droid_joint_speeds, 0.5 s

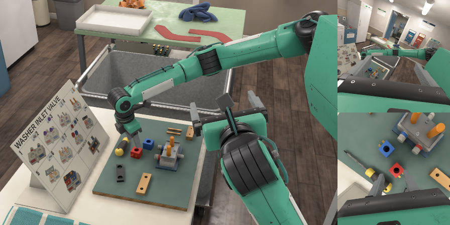R joints 51 39 -60 64 61 -95 -4, 633 -404 93, -23 -10 -97, -40 92 0, 49. L joints 44 22 -5 109 -66 86 -19, 519 124 595, -14 -99 -7, -97 12 21, 110. Torso joints 861. Base. Camera 786 742 1028, -20 -80 -57, -98 22 4

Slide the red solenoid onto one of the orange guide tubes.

[0.04, 0.03, -0.28, 0.17, -0.16, 0.09, -0.78, 0.56, 0.00, 0.00, 0.00, 0.00, 0.00, 0.00, 0.00, 0.00, -0.001, 0.000, 0.000, 0.000]
